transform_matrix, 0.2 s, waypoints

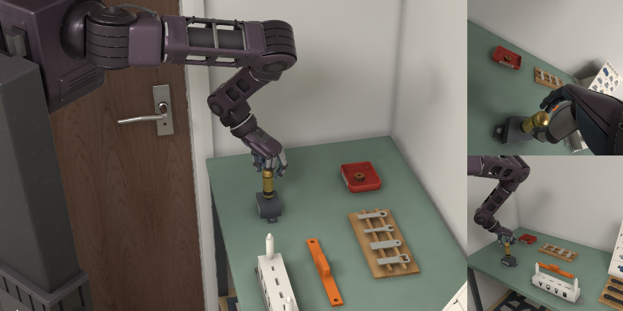R 404 -253 979, 0 0 -100, 28 -96 0, 33, tips 13 16 105, 20 62 106, 5 62 105, -9 34 53, -18 33 48. Base. Camera -755 -1163 2041, 62 54 -57, 64 -77 -4
matrix: 0.960 0.280 -0.004 0.404 0.280 -0.960 0.003 -0.253 -0.003 -0.004 -1.000 0.979; gripper: 0.033; thumb: 0.013 0.016 0.105; index: 0.020 0.062 0.106; middle: 0.005 0.062 0.105; ring: -0.009 0.034 0.053; little: -0.018 0.033 0.048
base: 0.000 0.000 0.000

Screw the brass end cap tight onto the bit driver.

matrix: 0.707 0.707 -0.006 0.403 0.707 -0.707 0.002 -0.253 -0.003 -0.005 -1.000 0.979; thumb: 0.013 0.017 0.105; ring: -0.009 0.034 0.055; little: -0.017 0.033 0.049
